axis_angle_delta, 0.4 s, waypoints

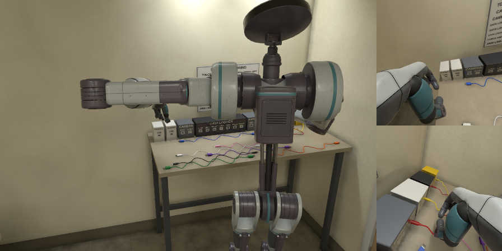R 776 -112 113, 20 5 -98, 26 -97 1, 0, tips 24 45 133, 27 71 136, 9 54 93. L 431 516 217, 16 -20 -97, -78 -63 0, 11, tips 24 -36 134, 26 -81 135, 8 -54 93. Base. Camera -1182 215 817, 93 9 -36, 9 -100 -2

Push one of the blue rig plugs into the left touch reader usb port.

right position: 0.0 0.0 0.1; rotation: 0.14 -0.96 0.22 0.1; gripper: 0.0; thumb: 0.0 0.0 0.0; index: 0.0 0.0 0.0; middle: 0.0 0.0 0.0
left position: 0.0 0.0 0.0; gripper: 1.1; thumb: 0.0 0.1 0.0; index: 0.0 0.0 0.0; middle: 0.0 0.1 0.0
base: -4.2 6.5 5.0
